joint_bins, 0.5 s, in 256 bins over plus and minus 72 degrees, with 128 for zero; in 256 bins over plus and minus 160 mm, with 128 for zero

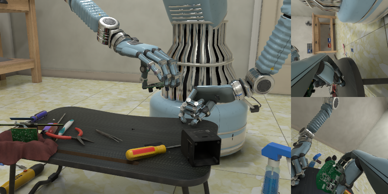R joints 96 43 -96 93 -12 3 83, 555 153 407, -5 23 -97, 17 96 22, 107, tips 17 27 127, 25 151 127, 7 150 128, -11 146 122, -28 149 106. L joints 59 72 -107 93 64 47 -75, 448 199 274, 77 -5 -64, 6 100 0, 0, tips 16 -71 127, 16 -105 127, 7 -70 81, -9 -63 71, -21 -60 63. Torso joints 13. Camera 1192 593 561, -77 -59 -25, -61 79 0

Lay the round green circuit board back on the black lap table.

132 114 112 114 131 121 128 216 128 128 128 128 128 128 128 128 128 128 128 128 128 128 128 130 152 129 154 124 123 127 23 128 134 128 128 124 128 128 128 128 128 128 128 128 128 128 128
